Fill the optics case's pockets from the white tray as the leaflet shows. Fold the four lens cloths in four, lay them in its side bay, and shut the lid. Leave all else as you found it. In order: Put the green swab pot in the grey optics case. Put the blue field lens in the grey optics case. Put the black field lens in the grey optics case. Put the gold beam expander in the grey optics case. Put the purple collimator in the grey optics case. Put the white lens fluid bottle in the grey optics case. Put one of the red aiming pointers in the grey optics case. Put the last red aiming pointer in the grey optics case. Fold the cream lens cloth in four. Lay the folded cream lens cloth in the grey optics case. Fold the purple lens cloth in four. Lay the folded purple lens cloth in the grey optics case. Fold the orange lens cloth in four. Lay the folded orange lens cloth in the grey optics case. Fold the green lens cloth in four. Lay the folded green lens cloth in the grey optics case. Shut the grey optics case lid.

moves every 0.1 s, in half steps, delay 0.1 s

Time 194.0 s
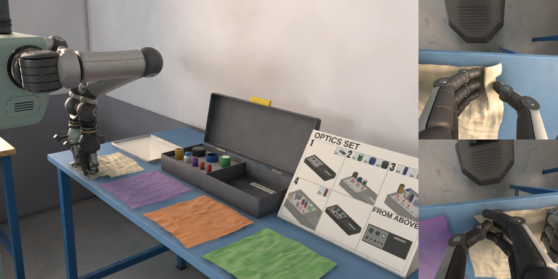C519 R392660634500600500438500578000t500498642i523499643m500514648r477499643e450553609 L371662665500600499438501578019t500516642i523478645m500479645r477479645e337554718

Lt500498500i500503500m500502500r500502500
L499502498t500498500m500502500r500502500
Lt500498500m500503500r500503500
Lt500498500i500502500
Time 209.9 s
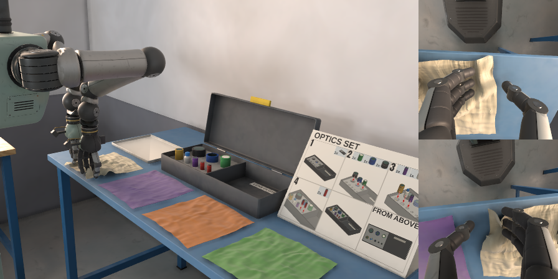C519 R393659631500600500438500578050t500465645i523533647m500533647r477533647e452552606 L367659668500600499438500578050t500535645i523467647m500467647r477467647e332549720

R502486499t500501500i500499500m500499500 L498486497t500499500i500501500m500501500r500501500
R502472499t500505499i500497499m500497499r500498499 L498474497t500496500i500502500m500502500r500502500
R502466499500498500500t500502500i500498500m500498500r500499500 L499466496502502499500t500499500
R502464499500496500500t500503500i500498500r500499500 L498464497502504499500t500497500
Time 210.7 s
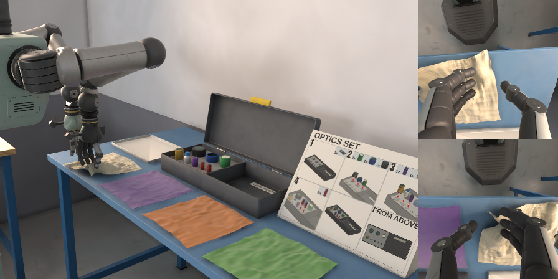C519 R394649631500600500425500566042t500470645i523529647m500530647r477530646e453544604 L367649667500600500452500588046t500532645i523469647m500469647r477469647e331541719

R500496497500468500500 L499498498500534500500
R500496497500468500500t500499500 L499496498500534500500
R499496498500466500500 L499496498500532500500
R499496498502468499500 L500496497500532500500
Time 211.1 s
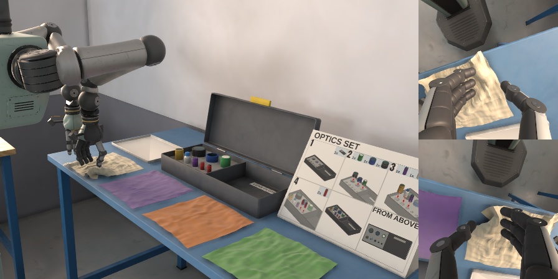C519 R394649631500600499412500548044t500468645i523530647m500530647r477530646e452543604 L367649668500600500473500596046t500532645i523469647m500469647r477469647e330540719

R499496498502468499500 L500496497500532500500
R500496497500468500500 L499496498500532500500e504490495
R500496497500468500500 L499496498502532499500
R500496497501468502500e502490496 L499494498502532499500
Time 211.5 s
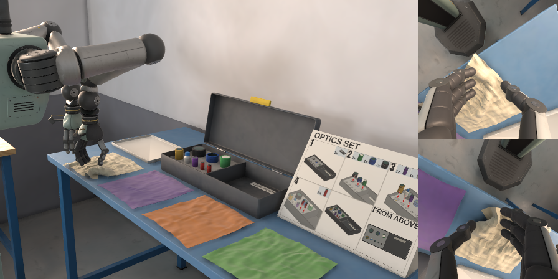C519 R394648631500600500403500525044t500468645i523530647m500530647r477531646e452542605 L367648668500600500497500600046t500532645i523469647m500469647r477469647e331539719

R500496497500466500500 L499496496500532500500
R500498497500468500500 L500498497500532500500
R499498498500468500500 L499498498500534500500
R500496497500468500500 L499494498500532500500
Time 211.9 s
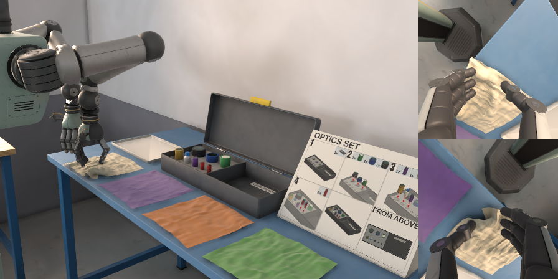C519 R395648631500600500400500497044t500468645i523530647m500530647r477531646e452539605 L367648668500600500525500597046t500532645i523469647m500469647r477469647e331538719

R500496497500466500500 L499494498500532500500
R500496497500468500500 L500496497500532500500
R500496497500468500500 L500496497500532500500
R500496497500468500500 L499496498502534499500
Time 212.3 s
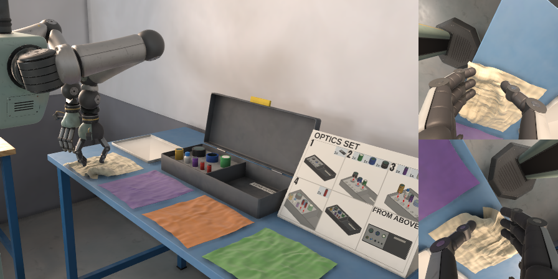C519 R395647631500600500404500472044t500468645i523530647m500530647r477531646e452538604 L367647668500600500548501588046t500532645i523469647m500469647r477469647e331537719

R500496500500466500500e497488500 L499496498502534499500
R500496500501466502500 L499496498500532500500e500492497
R500496497501468502500 L500496497500532500500
R500496497502470499500 L500496497500532500500
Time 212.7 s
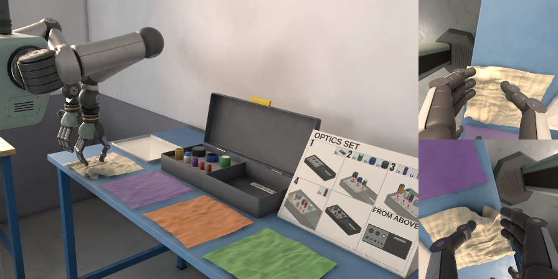C519 R395647631499600500414499449044t500468645i523530647m500530647r477531646e451536604 L367646668500600500569500573046t500532645i523469647m500469647r477469647e331535718

R500496497502476499500 L499496498500524500500
R499496498500482500500 L499496498500516500500
R499498498 L498498497500508500500
R499500498500498500500
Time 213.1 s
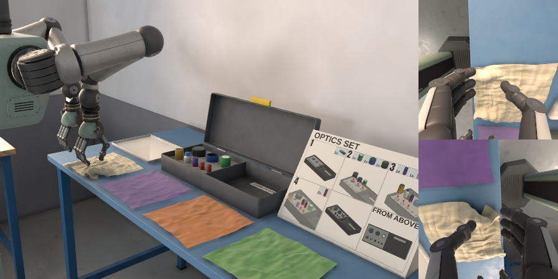C519 R395646631500600500422500437044t500468645i523530647m500530647r477531646e451535604 L367646668500600500578500563046t500532645i523469647m500469647r477469647e331535718

hold
hold
R506504498502500499500 L510504500
R513508497504500495500 L520508503
R520514500505500494500 L531514504
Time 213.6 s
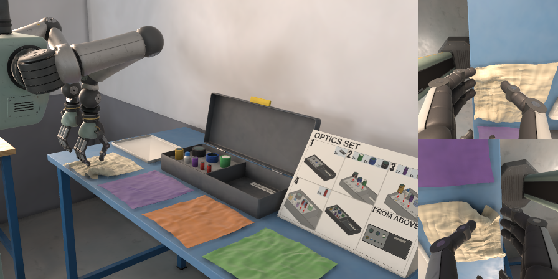C519 R396647631501600501422501437044t500468645i523530647m500530647r477531646e451536604 L368647668500600500578500563046t500532645i523469647m500469647r477469647e332536718

R523518500507500492500 L538518506
R526520500508500491500 L542518508
R526518500508500491500 L542518508
R523518500507500492500 L540518507e529510488
